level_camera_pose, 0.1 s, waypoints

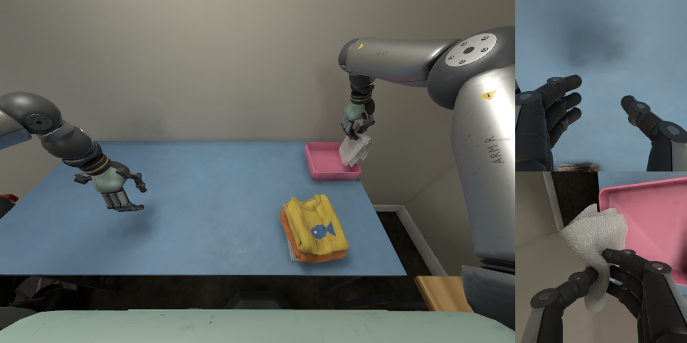R 393 410 564, 34 94 4, -94 34 1, 9, tips 0 -12 143, 23 10 144, 0 15 146, -23 9 145. L -391 477 304, 14 99 1, 0 -1 100, 48, tips 0 34 145, 23 -32 147, 0 -32 147, -23 -32 147. Base. Head 0 49. Camera 602, 0 75 66, 100 0 0
R598603391534594504406534501009t500500500i500500500m500500500r500500500 L402619326514599501500499600048t500500500i500500500m500500500r500500500 B500500500 E500500

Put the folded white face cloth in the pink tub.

R600607392534594505406534501000t500511495i500498499m500494498r500496499 L402619326513599501500499600048 B500501500 E501500
